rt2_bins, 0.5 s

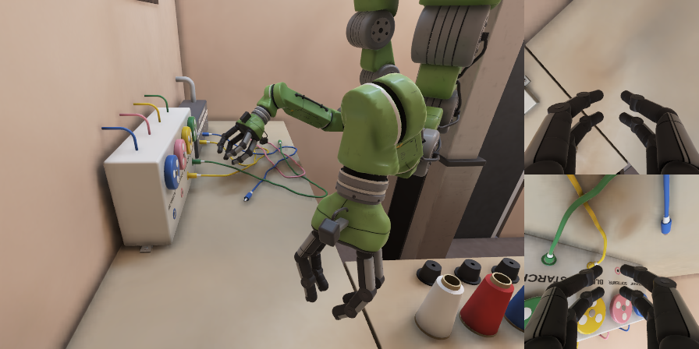R 540 -7 109, 64 48 -60, -60 80 0, 24, tips 18 -20 147, 18 20 147, -18 19 147, -18 -19 147. L 381 544 137, 16 20 -97, 73 -68 -1, 24, tips 18 20 146, 18 -20 147, -18 -20 147, -18 20 146. Base. Camera 505 818 474, -8 -88 -47, -100 8 2

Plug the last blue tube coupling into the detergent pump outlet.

0 91 161 113 132 123 196 206 128 128 128 128 128 128 128 128 128 128 128 128 128 128 128 128 128 128 206 128 128 128 128 128 128 128 128 128 128 128 128 128 128 128
